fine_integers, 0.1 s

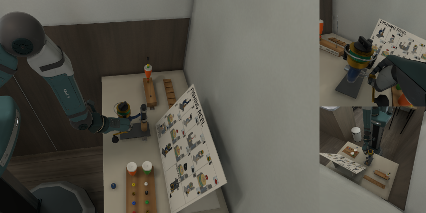R 507 155 101, 10 31 -94, 99 -10 7, 0, tips 13 43 121, 15 68 125, 7 45 63. Base. Camera 556 -442 973, 11 63 -77, 99 -12 4
50732,15543,10124,-21721,-19875,-4318,0,1277,4273,12141,1548,6798,12482,664,4473,6284,0,0,0

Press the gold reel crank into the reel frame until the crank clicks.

50545,15745,10117,-21656,-20045,-4518,0,2078,7978,9639,2765,1078,8386,665,4475,6275,0,0,1
